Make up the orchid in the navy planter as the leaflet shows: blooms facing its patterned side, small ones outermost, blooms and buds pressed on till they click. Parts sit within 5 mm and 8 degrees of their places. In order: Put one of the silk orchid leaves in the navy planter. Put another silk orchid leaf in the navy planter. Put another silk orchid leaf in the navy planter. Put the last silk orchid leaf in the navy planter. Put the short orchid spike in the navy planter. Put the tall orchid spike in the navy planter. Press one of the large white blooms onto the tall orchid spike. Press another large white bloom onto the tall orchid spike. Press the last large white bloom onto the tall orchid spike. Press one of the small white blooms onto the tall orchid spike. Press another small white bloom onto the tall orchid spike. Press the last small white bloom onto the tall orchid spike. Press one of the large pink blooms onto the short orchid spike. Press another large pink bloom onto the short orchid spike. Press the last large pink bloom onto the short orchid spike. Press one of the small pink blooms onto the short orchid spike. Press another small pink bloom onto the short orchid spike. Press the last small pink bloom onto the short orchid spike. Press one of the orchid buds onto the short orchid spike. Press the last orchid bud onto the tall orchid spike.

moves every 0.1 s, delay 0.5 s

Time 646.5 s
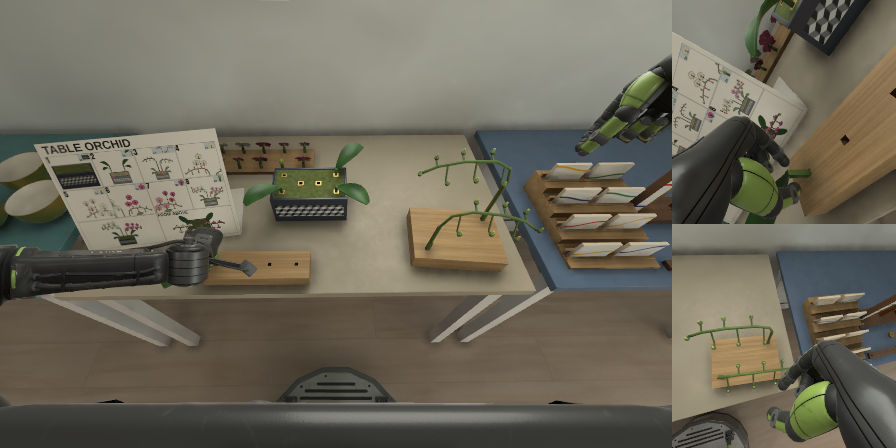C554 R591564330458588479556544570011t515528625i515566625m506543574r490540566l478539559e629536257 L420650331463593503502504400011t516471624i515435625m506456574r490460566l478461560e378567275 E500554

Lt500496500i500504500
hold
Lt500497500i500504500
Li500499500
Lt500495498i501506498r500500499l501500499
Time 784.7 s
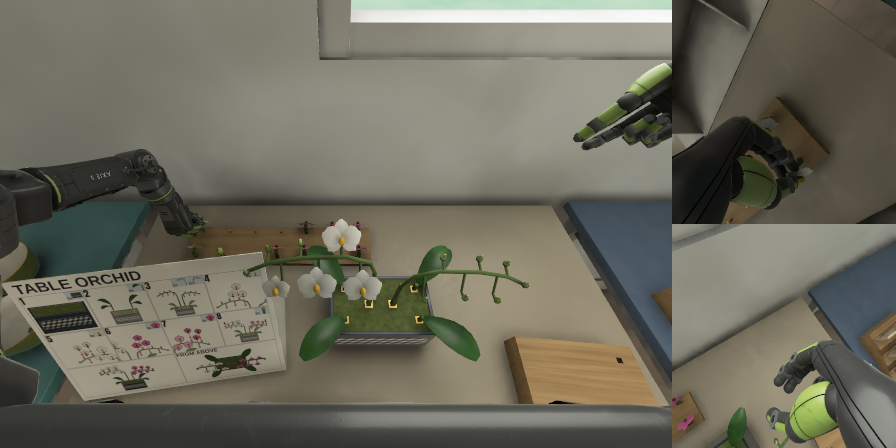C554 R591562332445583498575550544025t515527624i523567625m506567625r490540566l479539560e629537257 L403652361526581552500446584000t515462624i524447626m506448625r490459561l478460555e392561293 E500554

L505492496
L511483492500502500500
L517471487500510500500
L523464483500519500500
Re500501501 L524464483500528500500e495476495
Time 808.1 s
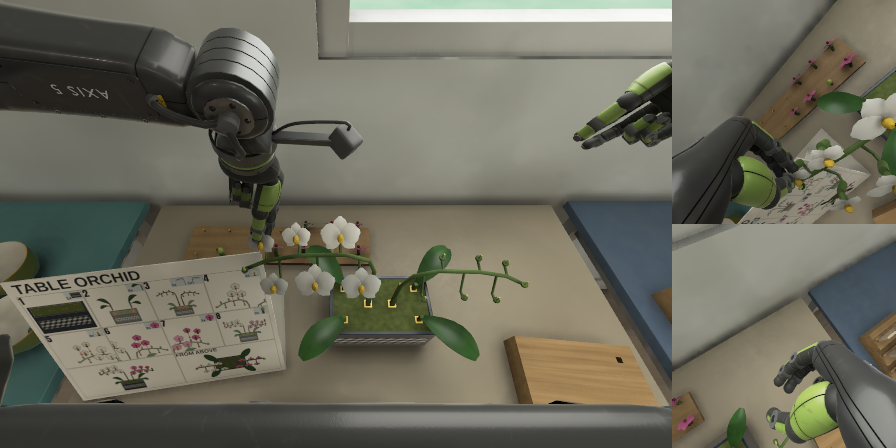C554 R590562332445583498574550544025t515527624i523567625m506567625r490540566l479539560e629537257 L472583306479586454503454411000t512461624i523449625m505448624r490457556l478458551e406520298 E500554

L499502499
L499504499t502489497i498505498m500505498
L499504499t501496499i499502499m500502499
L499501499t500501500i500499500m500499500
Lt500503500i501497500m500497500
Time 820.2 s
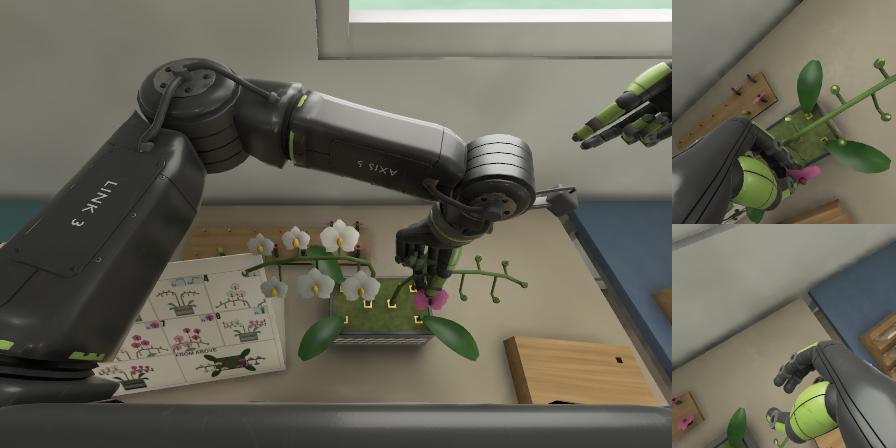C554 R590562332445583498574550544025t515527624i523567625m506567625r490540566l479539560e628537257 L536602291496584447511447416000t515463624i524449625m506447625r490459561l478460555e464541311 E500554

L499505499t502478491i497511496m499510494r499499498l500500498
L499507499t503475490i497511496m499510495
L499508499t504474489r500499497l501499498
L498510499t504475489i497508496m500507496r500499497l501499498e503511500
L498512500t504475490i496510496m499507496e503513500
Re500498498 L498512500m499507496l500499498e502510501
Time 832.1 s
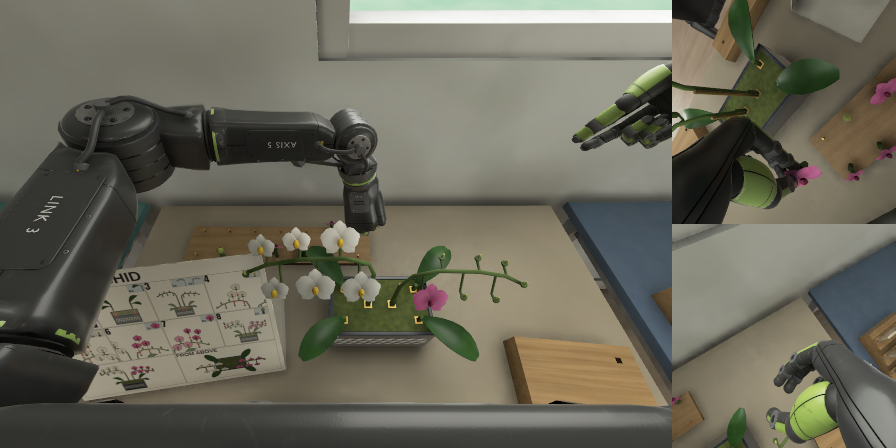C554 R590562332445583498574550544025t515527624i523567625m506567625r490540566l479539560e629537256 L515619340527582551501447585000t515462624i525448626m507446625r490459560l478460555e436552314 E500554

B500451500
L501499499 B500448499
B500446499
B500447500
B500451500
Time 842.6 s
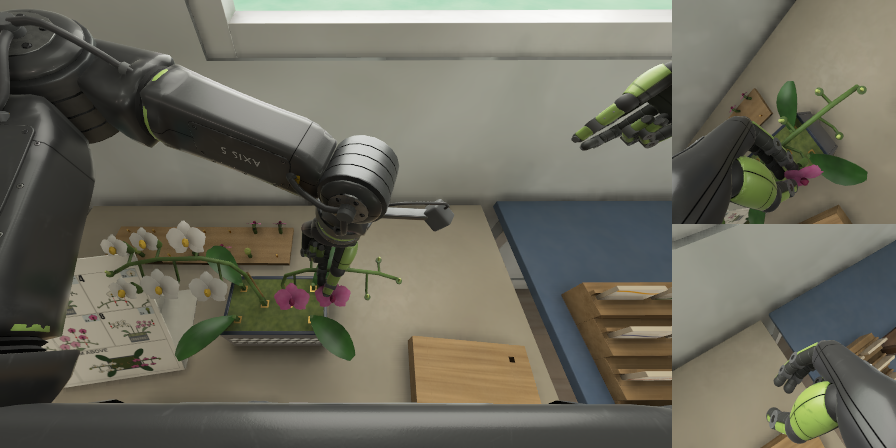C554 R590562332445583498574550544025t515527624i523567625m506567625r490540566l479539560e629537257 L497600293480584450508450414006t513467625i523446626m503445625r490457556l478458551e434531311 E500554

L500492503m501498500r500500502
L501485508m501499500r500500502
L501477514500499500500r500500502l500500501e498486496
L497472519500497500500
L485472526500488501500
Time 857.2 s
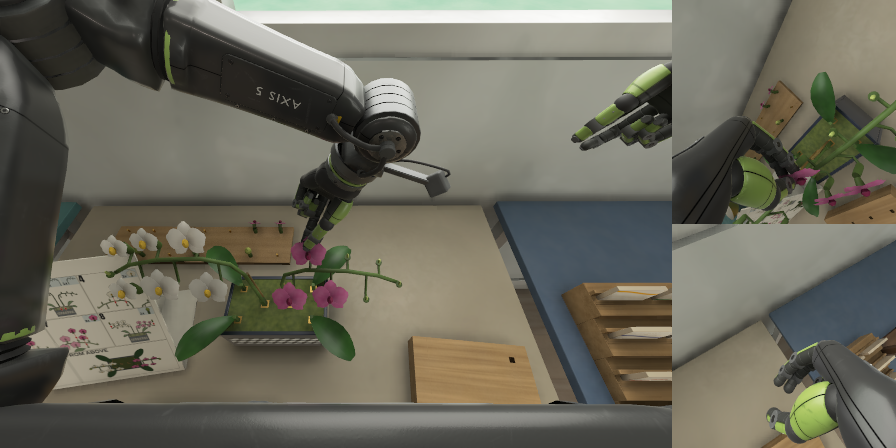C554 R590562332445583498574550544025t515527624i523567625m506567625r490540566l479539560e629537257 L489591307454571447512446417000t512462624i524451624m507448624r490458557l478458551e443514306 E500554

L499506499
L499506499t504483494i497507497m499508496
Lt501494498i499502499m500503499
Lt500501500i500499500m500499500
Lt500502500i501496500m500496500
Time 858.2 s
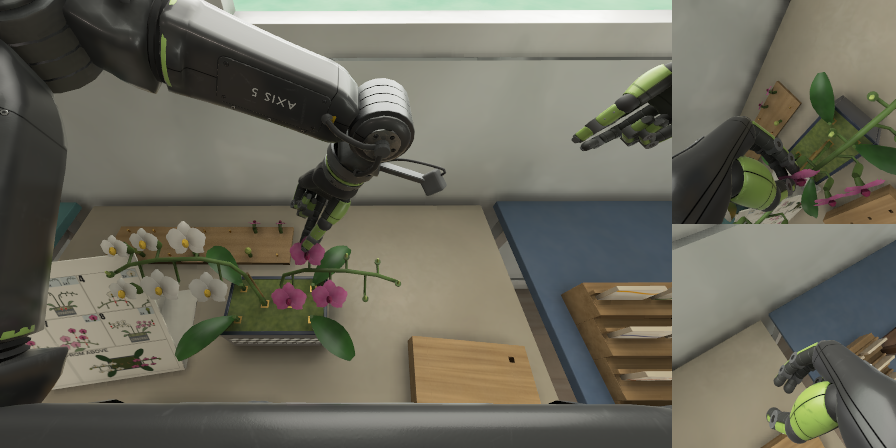C554 R590562332445583498574550544025t515527624i523567625m506567625r490540566l479539560e629537257 L489592307454571447511445417000t511465624i524451624m507449624r489457556l478458551e442515306 E500554

L502494503i499494502r500500502l500500503
L504490508r500500502l500500502
L503489516i500499501r500500502e505496498
L498492523500497500500i500502500r500500502
L489503525501486499500r500500502l501500501
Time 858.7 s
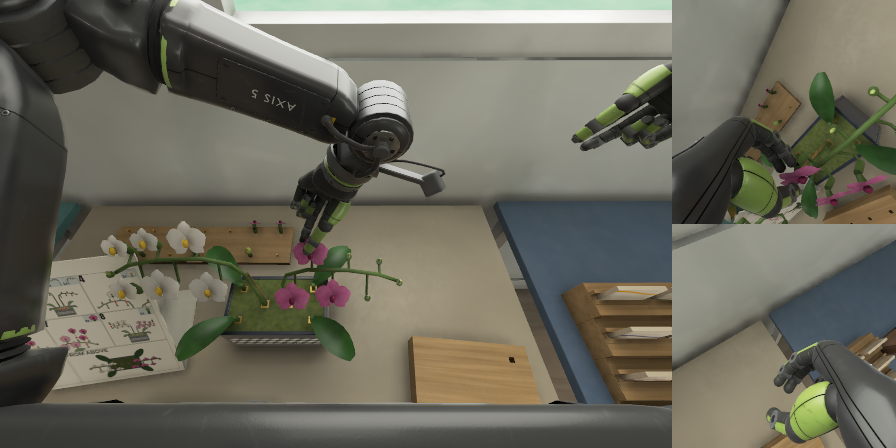C554 R590562332445583498574550544025t515527624i523567625m506567625r490540566l479539560e629537257 L489593307454571447511445417017t514471624i524441624m507438625r490460560l478460554e442516306 E500554

L481513524501474498500r500500502
L478517520501468497500r500500502
L480517517501467497500l500500501
L482516514502467498500
L483515513502467499500e484510501
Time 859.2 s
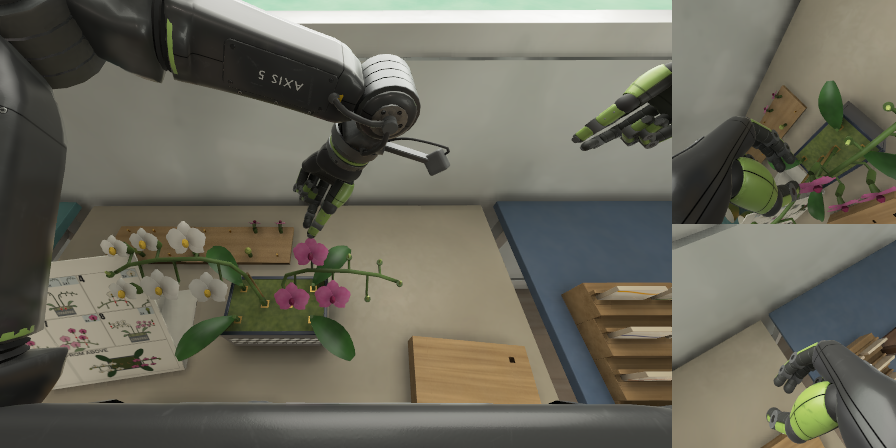C554 R590562332445583498574550544025t515527624i523567625m506567625r490540566l479539560e629537257 L490589314455571446513445417017t515469624i523436626m507438625r490460563l478461558e443514306 E500554

L484516512502467499500e484509500
L484517511502467498500e482510500
L483517511503467498500
L483516511503467499500
L484517510502467500500
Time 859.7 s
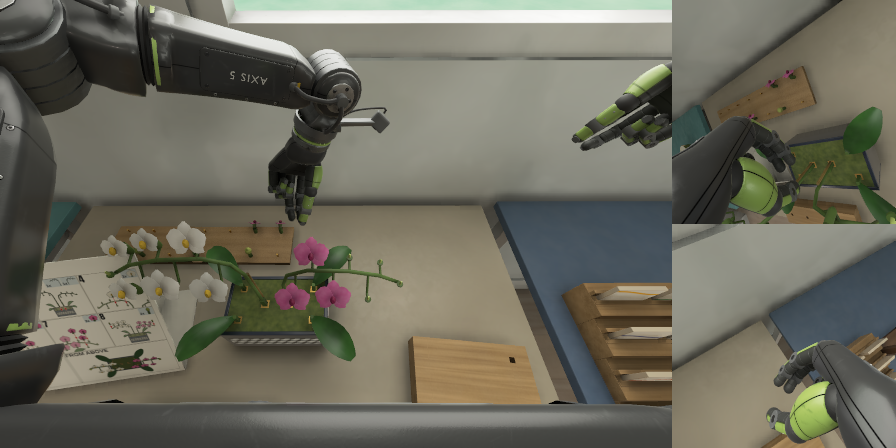C554 R590562332445583498575550544025t515527624i523567625m506567625r490540566l479539560e629537256 L482597324493573432552445435017t515469624i523437626m507438625r490460566l479461560e433522308 E500554

L485517509502467500500
L485517509503467500500
L486517509503467500500
L486518508503467500500e481513495
L487518508503467501500e482514495
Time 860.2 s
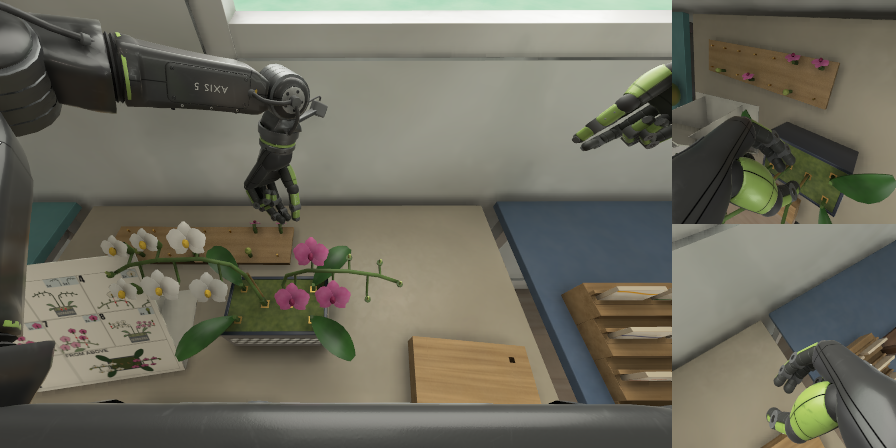C554 R591562332445583498574550544025t515527624i523567625m506567625r490540566l479539560e629537256 L476607331535576444580445475017t515469624i523437626m507438625r490460566l478461560e422527307 E500554

L487518508503467501500e486511496
L488518508502467501500e489508496
L489518508502467502500e488514496
L490518508502467502500e488516496
L490519507502467502500e493512498
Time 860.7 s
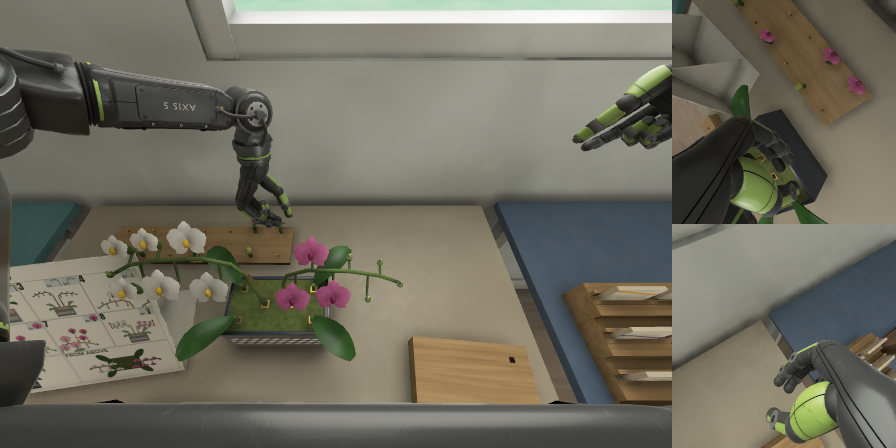C554 R591562332445583498574550544025t515527624i523567625m506567625r490540566l479539560e629537256 L470615338558577474581445519017t515469624i523437626m507438625r490460566l478461560e412533305 E500554

L491519507501467502500e496510499
L491519508501467503500e496514499
L491520509501467503500
L491526512501470502500
L491530515501475502500
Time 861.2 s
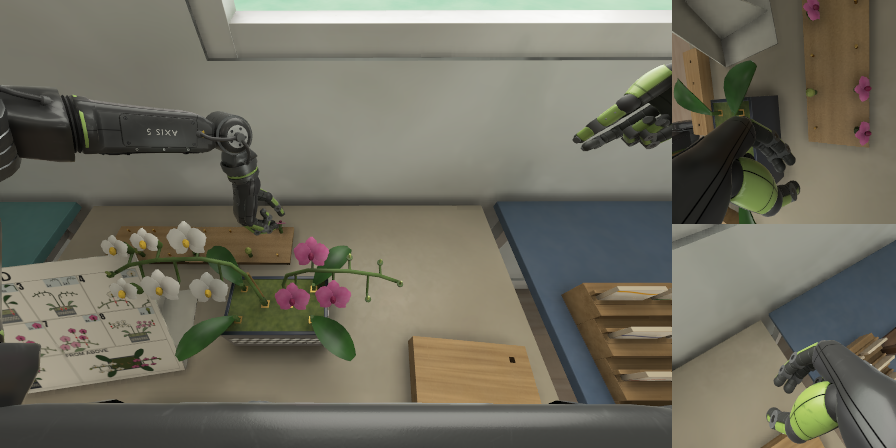C554 R591562332445583498574550544025t515527624i523567625m506567625r490540566l479539560e629537256 L464627345558579519554445564017t515469624i523437626m507438625r490460566l478461560e405539303 E500554

Re500501501 L493527513500485501500e507525504
L497519510e505522502
L498510504e503513501
hold
hold
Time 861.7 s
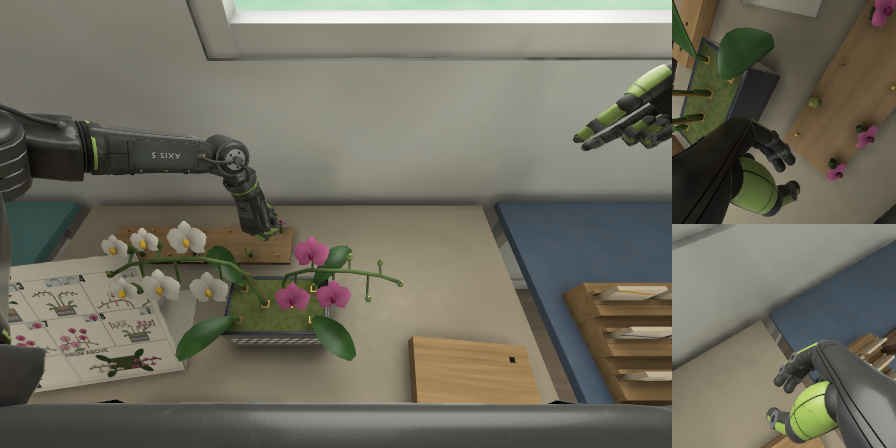C554 R591562332445583498574550544025t515527624i523567625m506567625r490540566l479539560e629537256 L458639352534580549512445583017t515469624i523437626m507438625r490460566l478461560e404546303 E500554

hold
L501504503
L503508507499500500500
L505511509
L505512509
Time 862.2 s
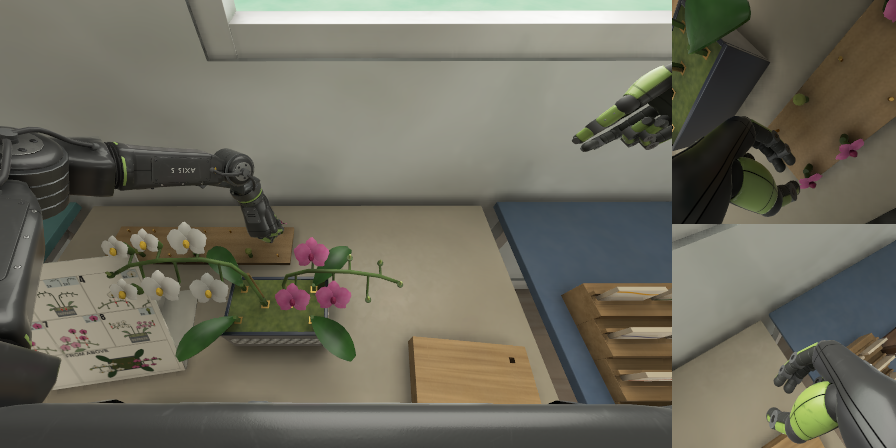C554 R591563332445583498575550544025t515527624i523567625m506567625r490540566l479539560e629537256 L456648356526581552501445584017t515469624i523437626m507438625r490460566l478461560e407554304 E500554

L504511507
L502508504
L501504502
hold
hold
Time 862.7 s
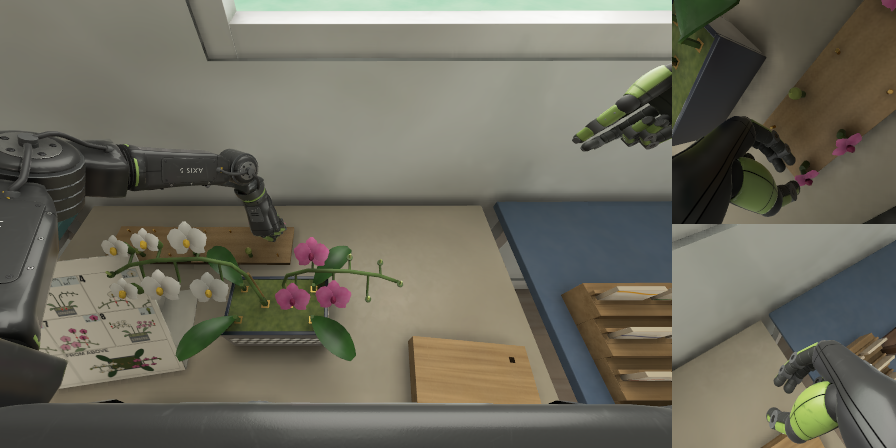C554 R591562332445583498574550544025t515527624i523567625m506567625r490540566l479539560e629537256 L458651359527581552501446584017t515469624i523437626m507438625r490460566l478461560e410557306 E500554

Lt500495500i500506500m500504501
hold
Li500506500m500505500
Lt500496500i500506500m500506500
Lt500496500i500506500m500506500
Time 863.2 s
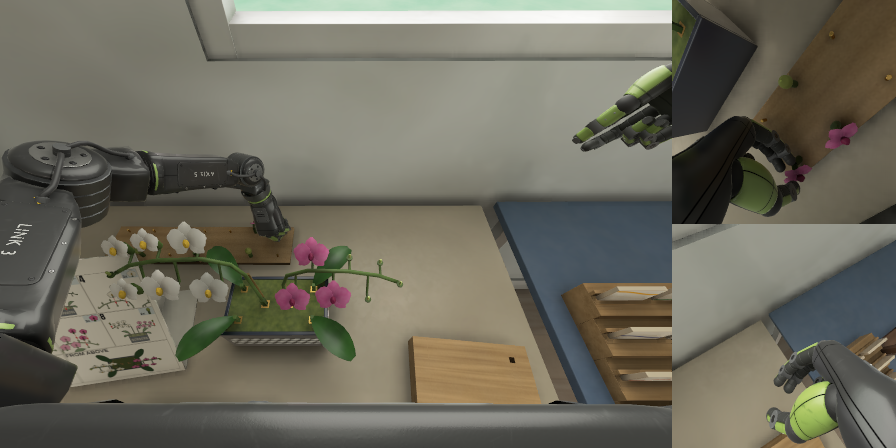C554 R591562332445583498574550544025t515527624i523567625m506567625r490540566l479539560e629537256 L459656362527581552501446584017t515469624i523437626m507438625r490460566l478461560e414561307 E500554

Lt500496500i500502499m500506500
Lt500495500
Lt501497499i499505499m499502499l500500499
Lt501496498i499506499m499502498r500500498l501500498
L499494499t500495498i499507499m499504498r500500497l501500497
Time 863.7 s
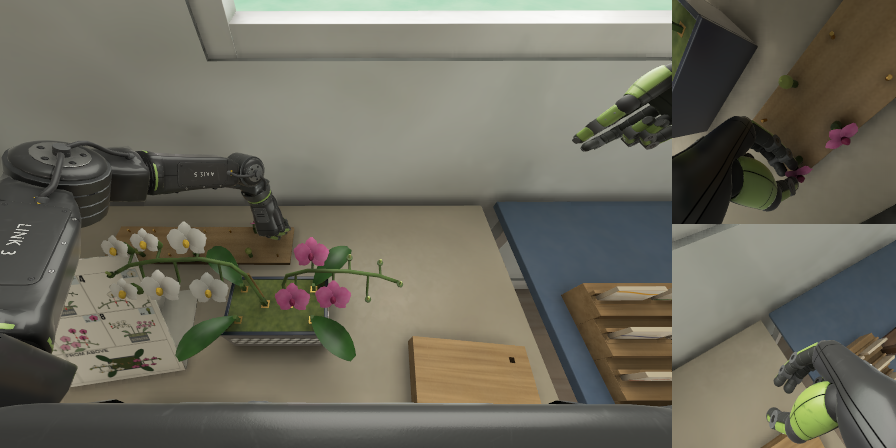C554 R591562332445583498574550544025t515527624i523567625m506567625r490540566l479539560e629537256 L459655361527581552501446584004t515463624i524444626m507444626r490460566l478461560e414561307 E500554

L499489499t500494498
L499486500i500503499r500500497l500500498
L499487500
L500491499
Lr500499499l500499499
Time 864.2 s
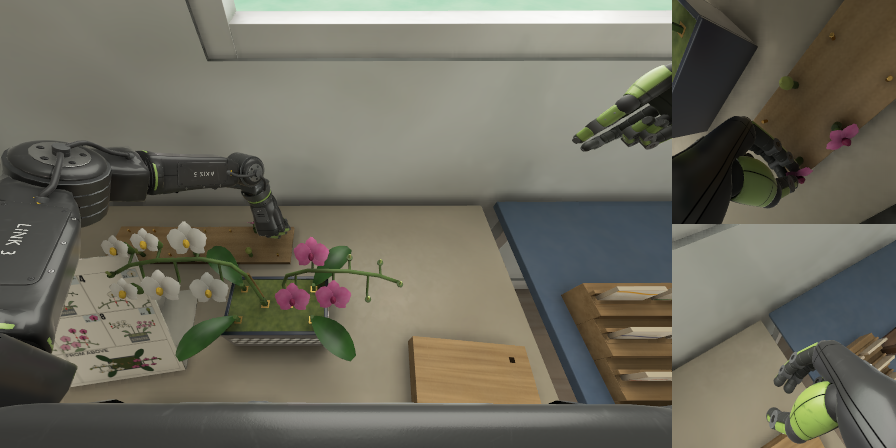C554 R591562332445583498574550544025t515527624i523567625m506567625r490540566l479539560e629537256 L459655361526581552501446584000t515462624i524448626m506447626r490460565l479461559e414561307 E500554

hold
hold
L503491499
L508482499500502500500
L515469499500509500500
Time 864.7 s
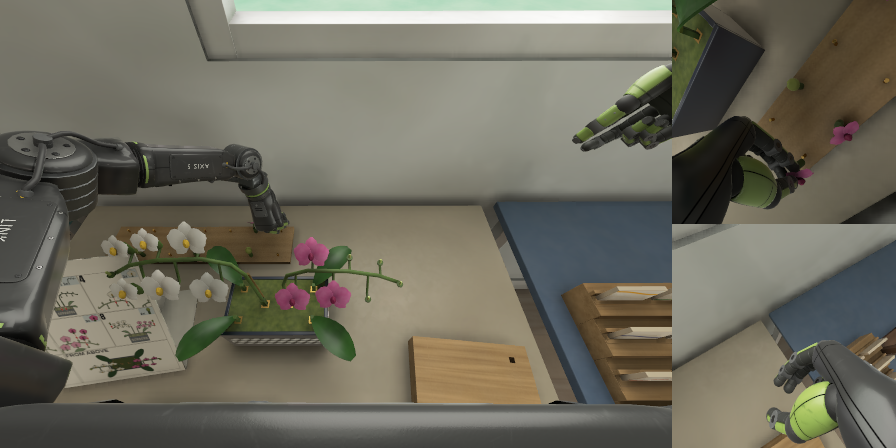C554 R591562332445583498574550544025t515527624i523567625m506567625r490540566l479539560e629537256 L459650362527581552501446584000t515462624i524449626m506448626r490460562l479461556e412558307 E500554

L521461497499518500500
L522460496499527500500
L520464495500532500500
L519467495500533500500
L520468494499533500500
L521468492499534500500e518486505
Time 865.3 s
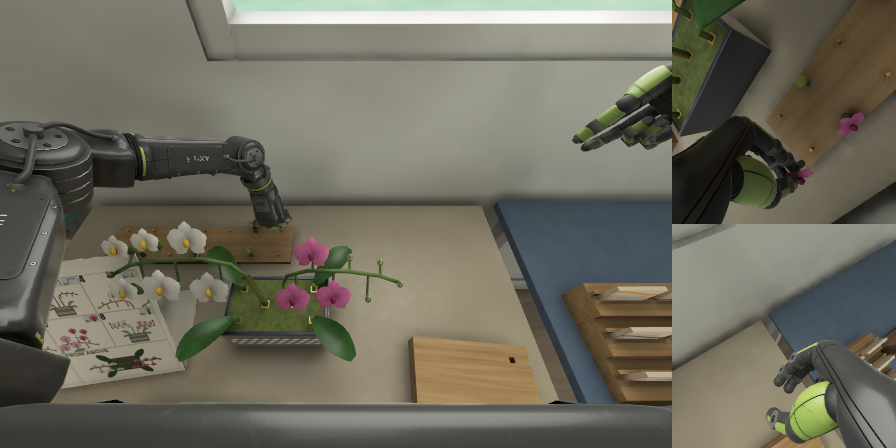C554 R591562332445583498574550544025t515527624i523567625m506567625r490540566l479539560e629537256 L463643361529581550506446584000t515462624i524449626m506448626r490459561l478460555e413554307 E500554

L522469490499534500500e520485505
L523470488499534500500e520486504
L524471487499534500500e522487504
L524473485500534500500e521487503
L524474484500533500500
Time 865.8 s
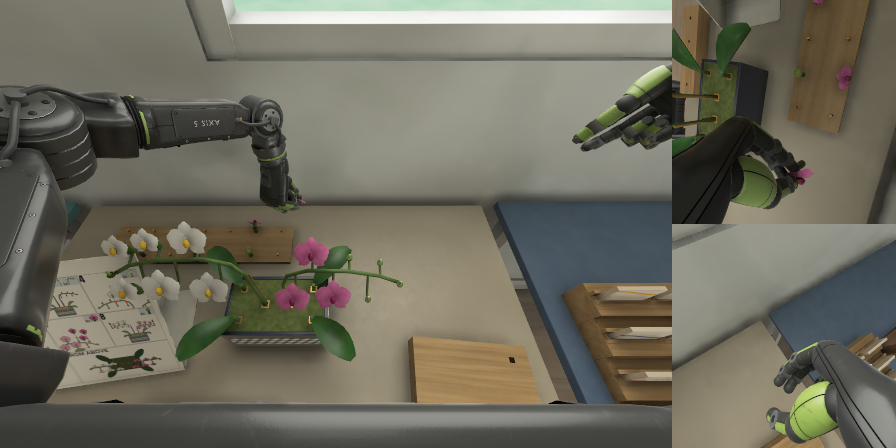C554 R591562332445583498574550544025t515527624i523567625m506567625r490540566l479539560e629537256 L475624358551582526550447569000t515462624i524449626m506448626r490459561l478460555e418545309 E500554

L524476481499533500500
L524477478499534500500
L524479476500534500500
L524481474500534500500
L523484471500534500500
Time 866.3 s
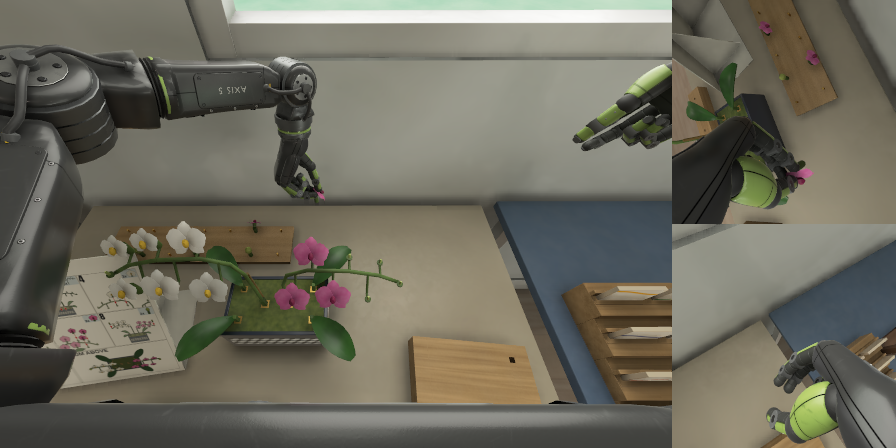C554 R591562332445583498574550544025t515527624i523567625m506567625r490540566l479539560e629537256 L488608351556582490581448526000t515462624i524449626m506448626r490459561l478460555e428537311 E500554

L522485469500533500500
L520488467500533500500e519487497
L519490465500533500500e518489497
L517493463500533501500
L515496462500534500500
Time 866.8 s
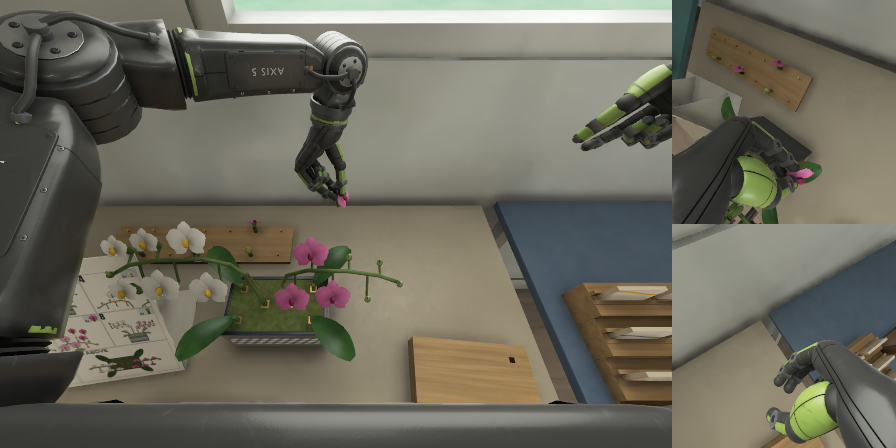C554 R590562332445583498574550544025t515527624i523567625m506567625r490540566l479539560e629537256 L501597338538583458582449474000t515462624i524449626m506448626r490459561l478460555e438531312 E500554

L512499460500534500500
L508502458500532500500e512503500
L504506453500527500500e508519505
L500510453500520500500e508524506
L497513465500510500500e507518504
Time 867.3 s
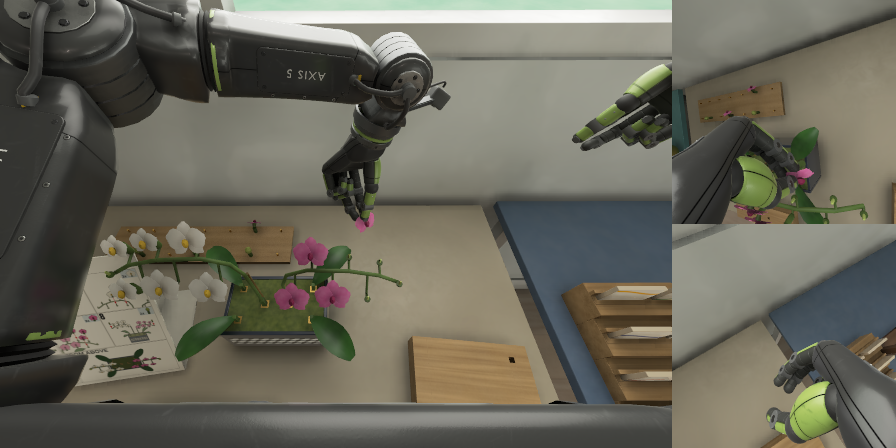C554 R590562332445583498574550544025t515527624i523567625m506567625r490540566l479539560e629537257 L511592320506583444551450431000t515462624i524449626m506448626r490459561l478460555e447526310 E500554

L496513479
L497508490
hold
L499499499500500500500
hold
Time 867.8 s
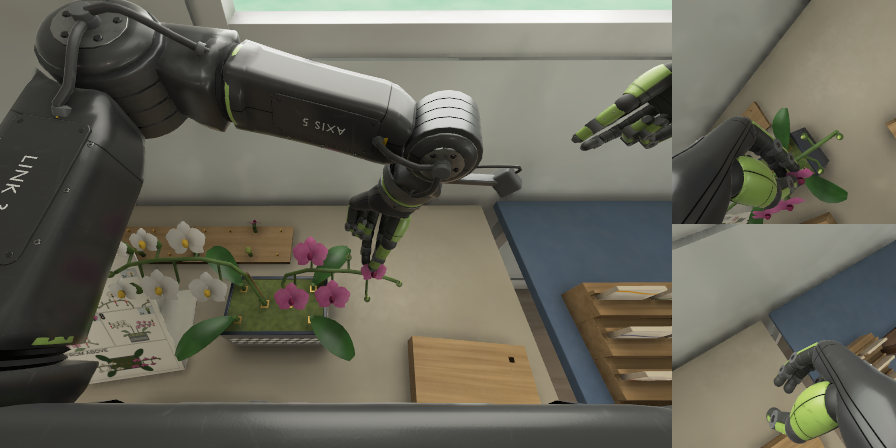C554 R590562332445583498574550544025t515527624i523567625m506567625r490540566l479539560e628537257 L514594297476583450509450414000t515462624i524449626m506448626r490459561l478460555e452530311 E500554

L499499500
L500502500501499499500
L500505500501499498500
L499505499e498509502
L498504499e499511502
L497504499e499512502
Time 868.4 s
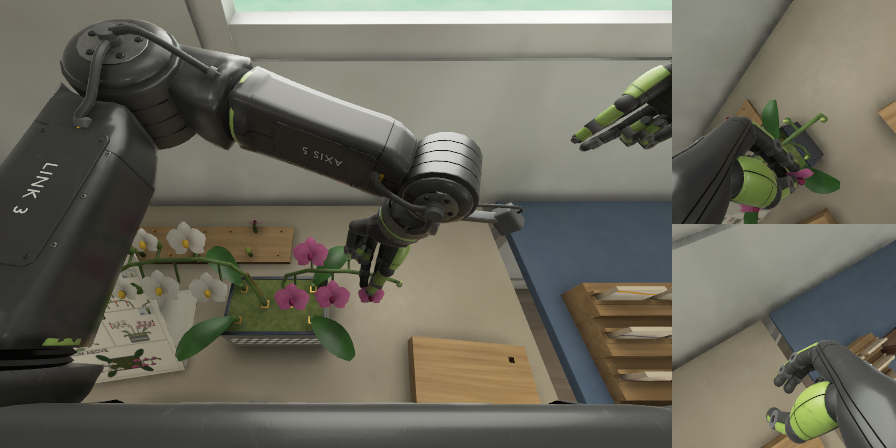C554 R590563332445583498574550544025t515527624i523567625m506567625r490540566l479539560e629537257 L513598292475583450507450414000t515462624i524448626m506448626r490459561l478460555e453533312 E500554

L497504499e499512502
L498506498
L499506498
L500504499
hold
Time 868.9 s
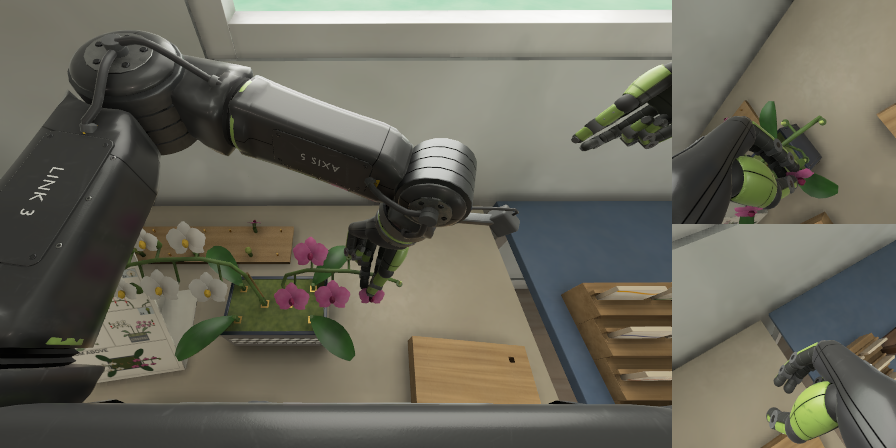C554 R590562332445583498574550544025t515527624i523567625m506567625r490540566l479539560e629537257 L513600292476584451507451413000t515462624i524448626m506448626r490459561l478460555e452536313 E500554

L499500499
hold
hold
hold
L499501499t501489497i499505499m500504498
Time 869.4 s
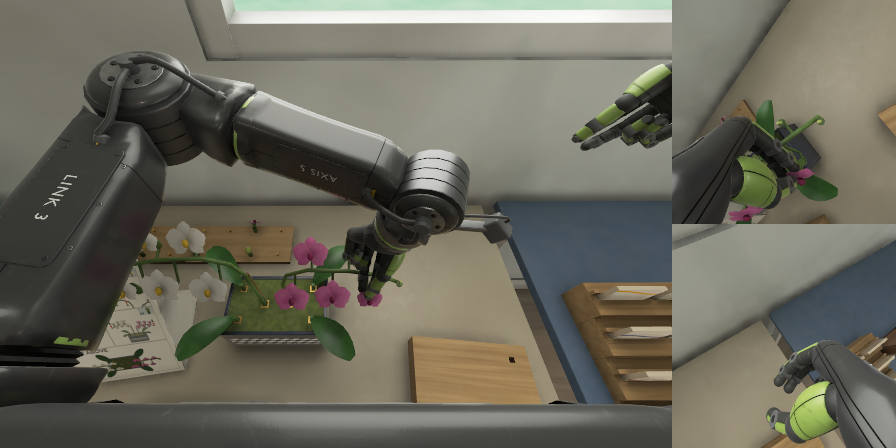C554 R590562332445583498574550544025t515527624i523567625m506567625r490540566l479539560e629537257 L513603292476584451507451413000t515462624i524449626m506448626r490459561l478460555e452540313 E500554

L499503499t501483494i498507497m500507496r500499498l500500498
L499505499t502480493i497509497m500508496r500500497
L498507499t502477491i497509496m499509495r500499497
L497509499t503475489i497509496r500499497l501499498e500510501
L497510499m499509495e501513501
L497511499t504474489i497510495m499508495l500499498e501512501
L497512498i498509496
L497512499
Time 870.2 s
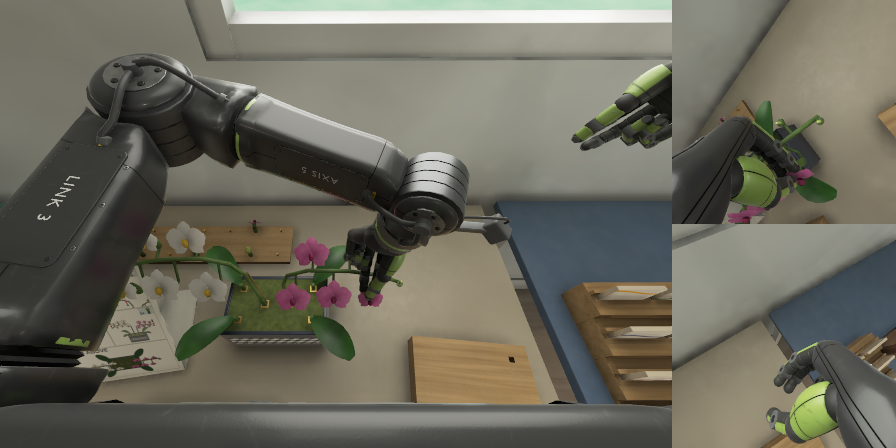C554 R590562332445583498574550544025t515527624i523567625m506567625r490540566l479539560e628537257 L513604292476584451507451413000t514462625i524450626m506449625r490458560l478460554e452540313 E500554

L497511499
L497507499
L497503499
L497498499
L496494499501500499500
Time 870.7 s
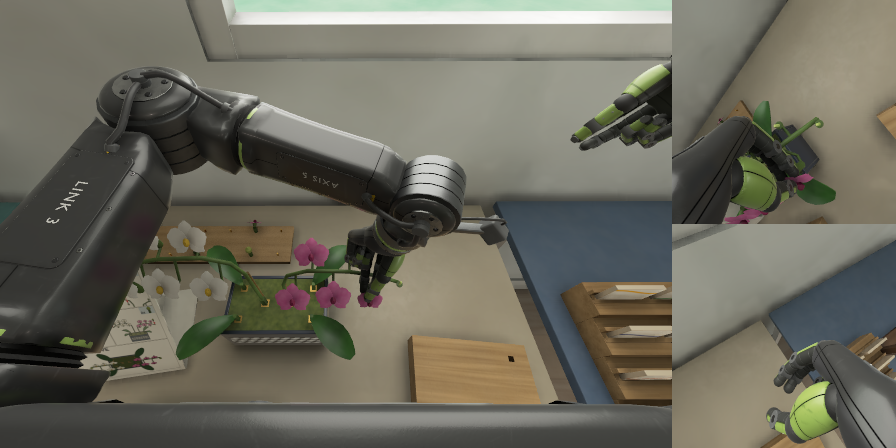C554 R590562332445583498574550544025t515527624i523567625m506567625r490540566l479539560e629537258 L514606293477584451507451413000t512467625i522455623m505454623r490458556l478458551e452544314 E500554

L495492500t504474491i496509496m501508496r499499499
L495492500500500498500
Lt503480493
Lt502484495i497509496m497508496
L500498498t502483494m497509495
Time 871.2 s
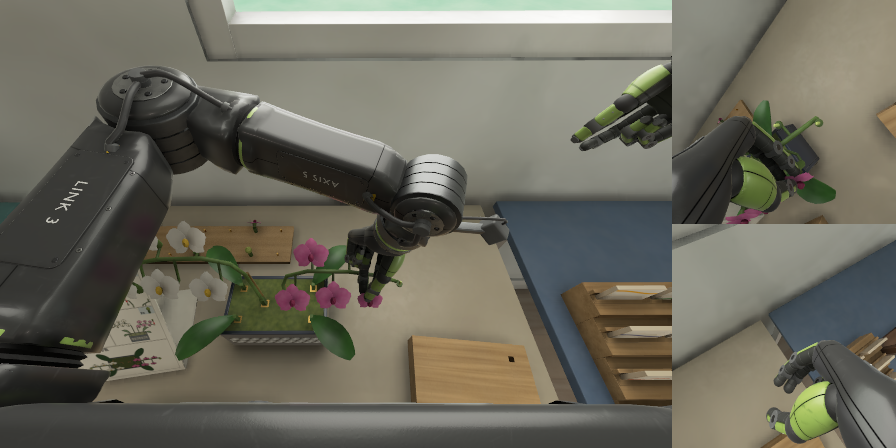C554 R590562332445583498574550544025t515527624i523567625m506567625r490540566l479539560e628537257 L513605292476583450507450414000t513465624i524453624m504452623r490458556l478458551e452543314 E500554

Li497510496
Lt502481494
Lt502481493
L499501499
L499505499m498509494
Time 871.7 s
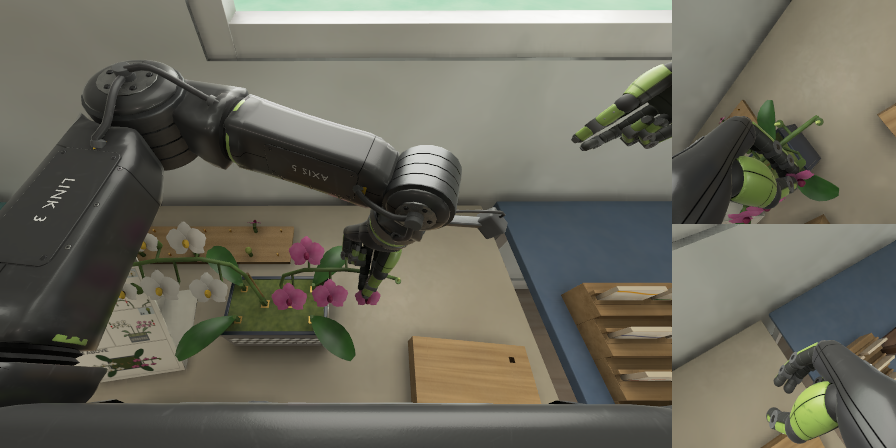C554 R590562332445583498575550544025t515527624i523567625m506567625r490540566l479539560e629537257 L512603292478584450506450413000t514463625i523451625m508450625r490457556l478458551e450542314 E500554

L499505499t501490497i499505498m499505497
Lt500500501i500499500m501500500
L498501500t500502500i500497501m501497501
Lt500503500i500495501m501495501
Lt500508498i500487500m500487500r500501502l500501501
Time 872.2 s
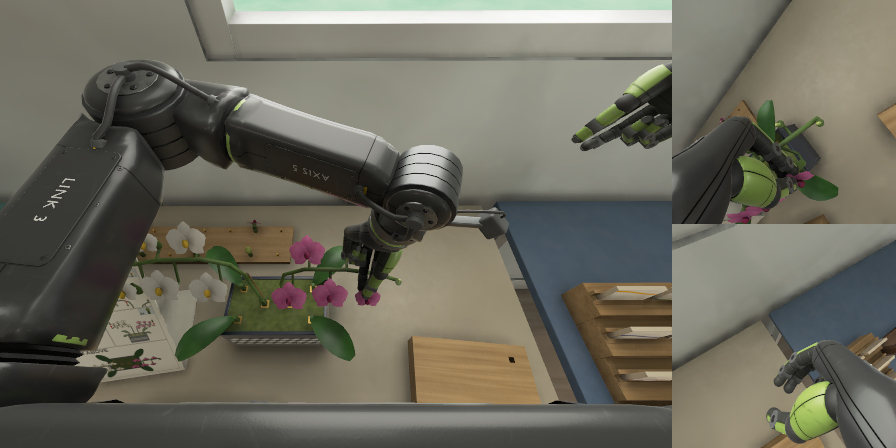C554 R590562332445583498574550544025t515527624i523567625m506567625r490540566l479539560e629537257 L512603292478584450506450413000t513464625i522452625m507451624r490457556l478458551e450542314 E500554

Lt501507499r501504504l500500503
Lt502502499i501490499m500492500r500501505l500501503
Lt501497500m500493502r500501503l501502506
L499497501t501496500m500493503r500499505
L501491506i501500500m500493503l501500503
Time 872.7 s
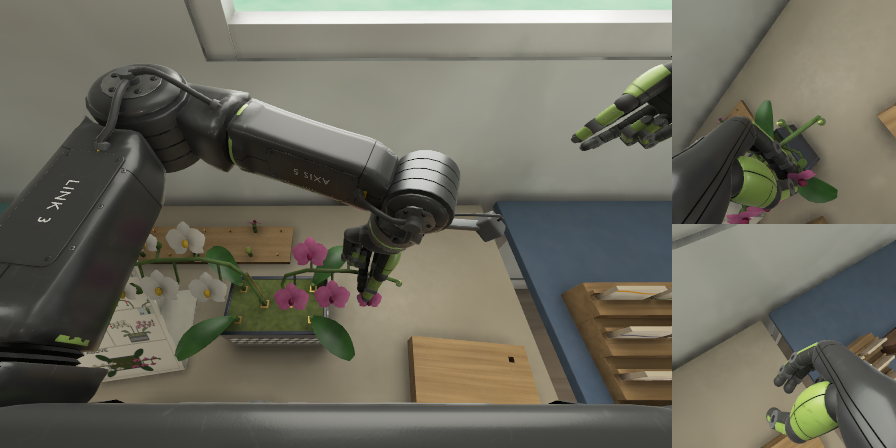C554 R590562332445583498574550544025t515527624i523567625m506567625r490540566l479539560e628537257 L512604292478584450506450414003t513467626i522449626m507449625r490457556l478458551e449543314 E500554

L504481510m500494502l501500502e503485498
L507471513m500499500r500500502e506471495
L503464517m500502499e500471495
L492461524m500503499r500501501l500500501e489470494
L477466530500495500500r500501501e475472494
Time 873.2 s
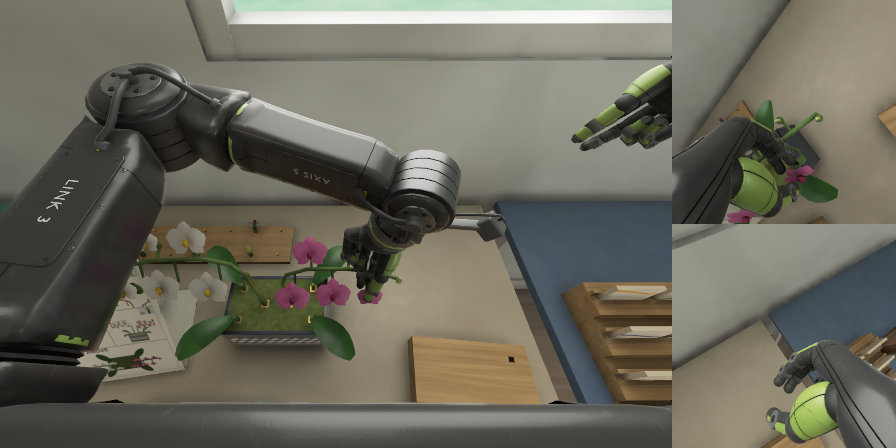C554 R590562332445583498574550544025t515527624i523567625m506567625r490540566l479539560e628537257 L512604292478584450506451413016t514470624i523437625m506441624r490459561l478460556e450543314 E500554

L463478531500486500500e464483495
L455489528499477500500e458495496
L454497525499470500500e458500495
L456501521500467500500
L457504518500466500500
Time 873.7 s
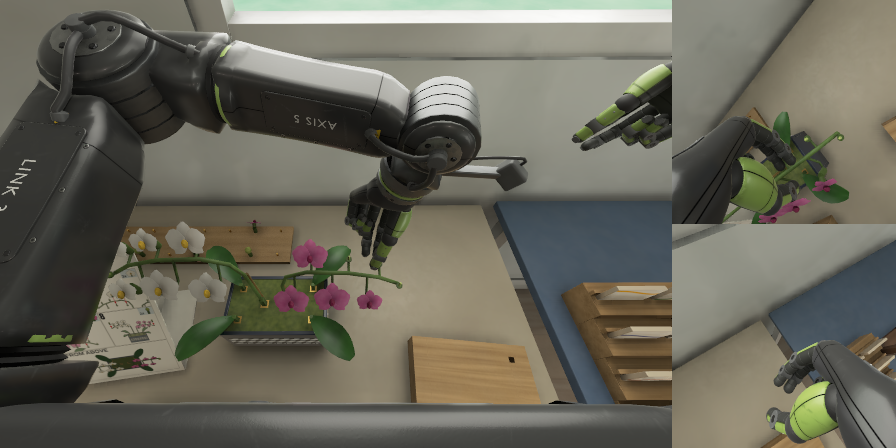C554 R590562332445583498574550544025t515527624i523567625m506567625r490540566l479539560e628537257 L513589301478584450506450413017t515469624i524438625m506436625r490459565l479461559e448530312 E500554

L457507516500466500500
L456509515500465500500
L456510515500465500500
L456511514499466500500
L457512512499466500500
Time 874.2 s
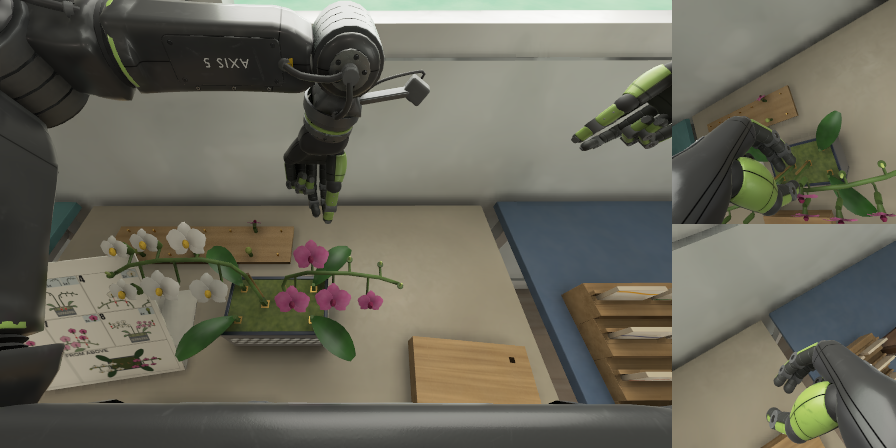C554 R590562332445583498574550544025t515527624i523567625m506567625r490540566l479539560e629537257 L493583316502583445542449425016t515469624i524438625m506437625r490460566l479461560e427526308 E500554

L458514511500466500500e469508482
L458515510501466500500e471507481
L458515509500465500500
L459517508500465499500
L460518508500466499500
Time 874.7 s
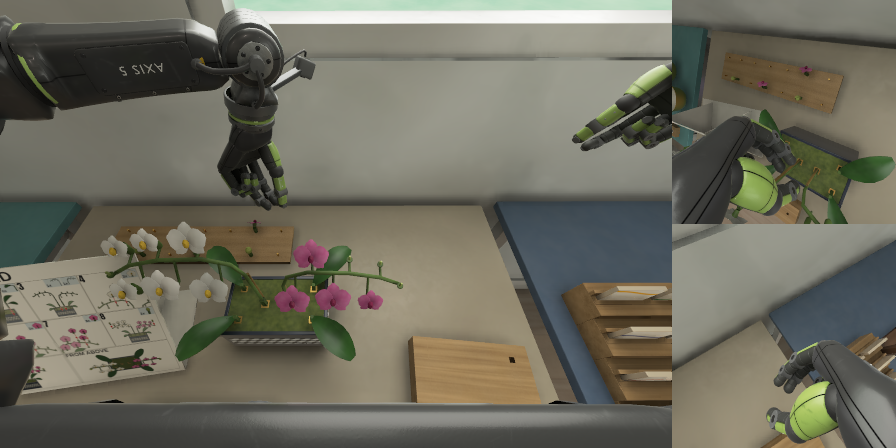C554 R591562332445583498574550544025t515527624i523567625m506567625r490540566l479539560e629537257 L471588326536583457578448465016t515469624i524438625m506437625r490460566l479461560e406531302 E500554

L460519507500466500500
L461520507501466500500
L462521506501465500500
L463522504501465500500
L464523503500466500500
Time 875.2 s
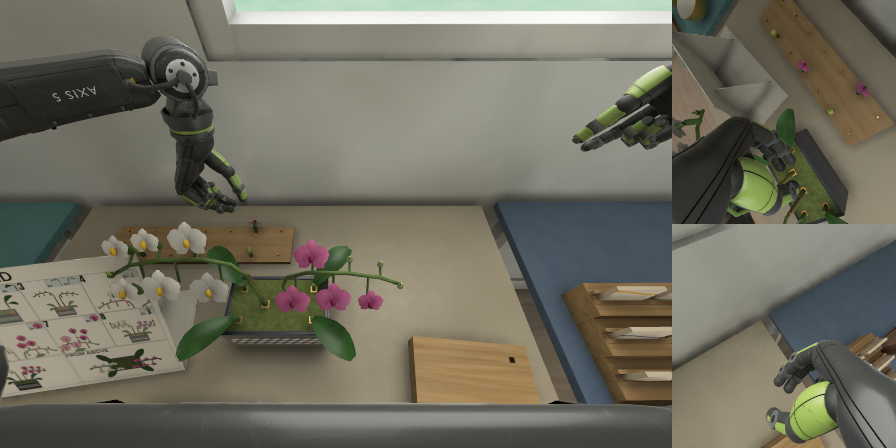C554 R591562332445583498574550544025t515527624i523567625m506567625r490540566l479539560e629537257 L450597333556582487583447520016t515469624i524438625m506437625r490460566l479461560e390536291 E500554

L466524503500466500500
L466527503501466500500
L466530501501467500500
L465534499501472500500
L466538498501482500500
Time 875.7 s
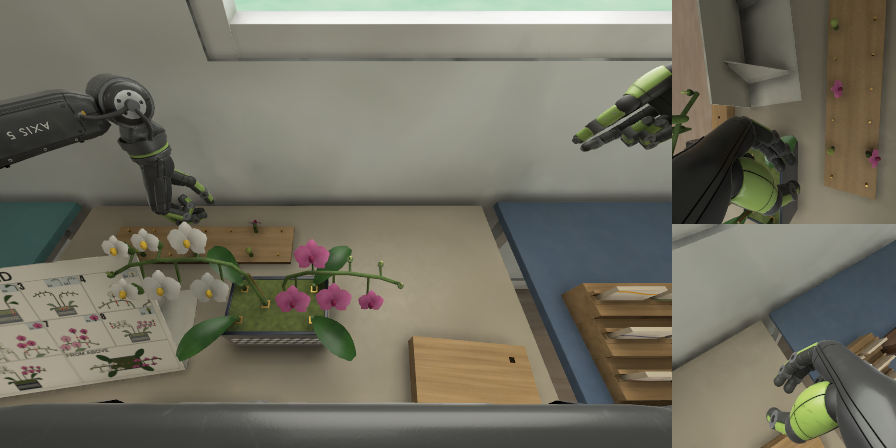C554 R591562332445583498574550544025t515527624i523567625m506567625r490540566l479539560e629537257 L429608338553582524554446565016t515469624i524438625m506437625r490460566l479461560e379543280 E500554

L470543495500491500500
L478546491
L488542490
L498531493e503507504
L502517496
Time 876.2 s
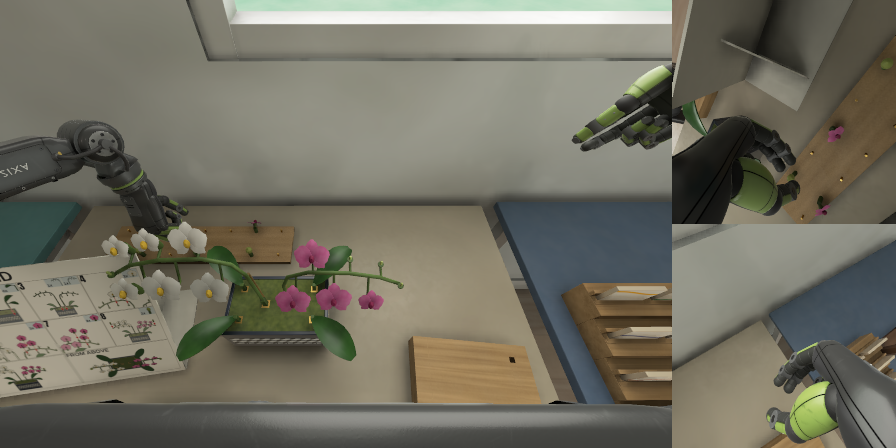C554 R591562332445583498575550544025t515527624i523567625m506567625r490540566l479539560e629537257 L410624341530581550507446584016t515469624i524438625m506437625r490460566l479461560e374550271 E500554

L502505498
hold
hold
L500499499
hold
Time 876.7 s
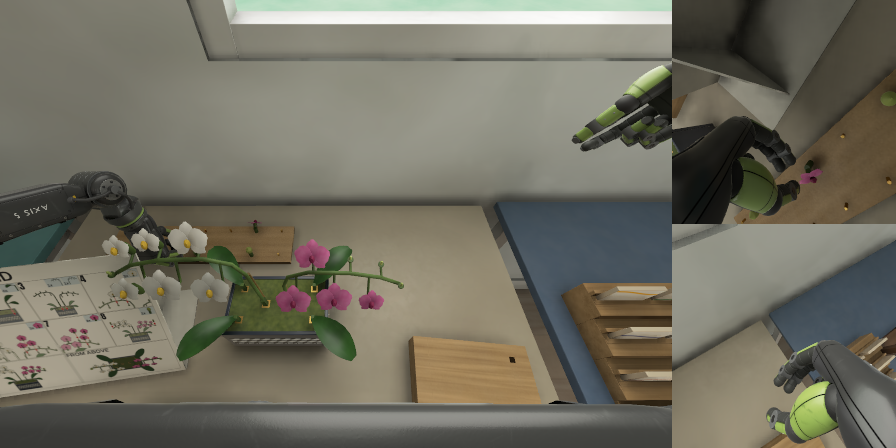C554 R591562332445583498575550544025t515527624i523567625m506567625r490540566l479539560e630537257 L400647337526581552501446584016t515469624i524438625m506437625r490460566l479461560e374556271 E500554

hold
L501499500
hold
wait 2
L502504503
L503508506
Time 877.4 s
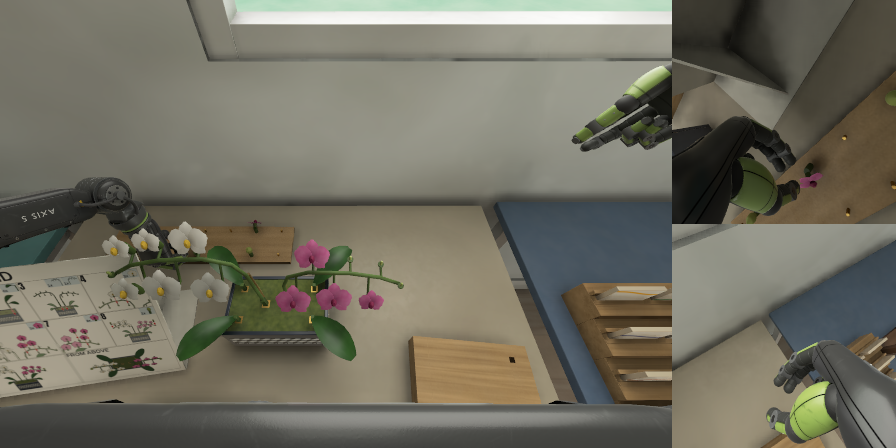C554 R591562332445583498575550544025t515527624i523567625m506567625r490540566l479539560e629537257 L401648337526581552501446584016t515469624i524438625m506437625r490460566l479461560e374557271 E500554

L504511508500499500500
L504512508
L504511507
L503509505
L502504503
L501501500
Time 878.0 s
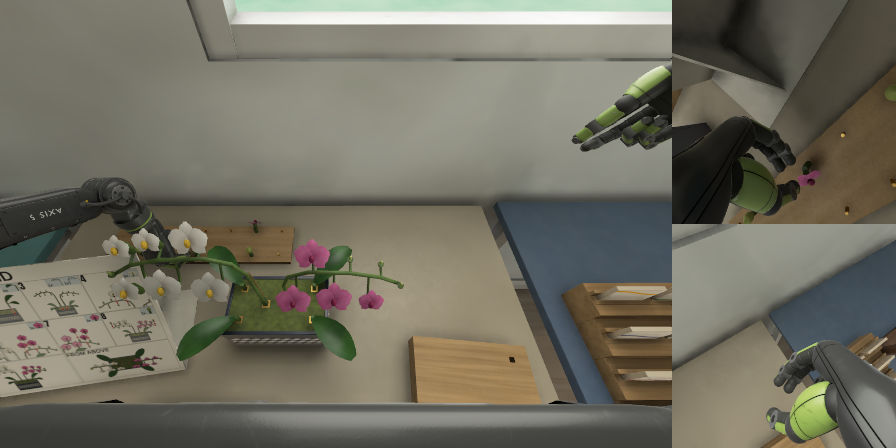C554 R591562332445583498575550544025t515527624i523567625m506567625r490540566l479539560e629537257 L401650339526581552501446584016t515469624i524438625m506437625r490460566l479461560e376558274 E500554

hold
Lt500495500i500505500m500505500
hold
Lt500495500i500505500m500505500
Lt500495500i500506500m500505500
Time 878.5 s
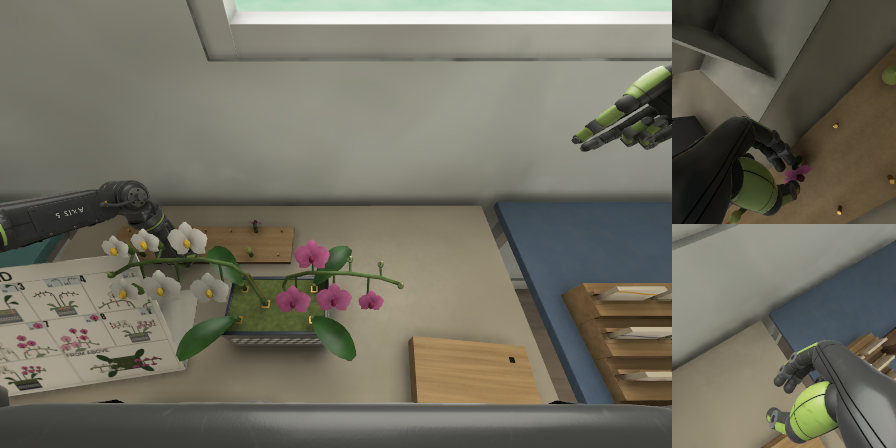C554 R591562332445583498575550544025t515527624i523567625m506567625r490540566l479539560e629537257 L403656342526581552500446584016t515469624i524438625m506437625r490460566l479461560e379561278 E500554

Lt500495500i500506500m500505500
Lt500495500i500506500m500505500
Lt500498499i499503499m500501500
Lt501495498i498504498m500501499r500500499l500500499
Lr500500497l500500497
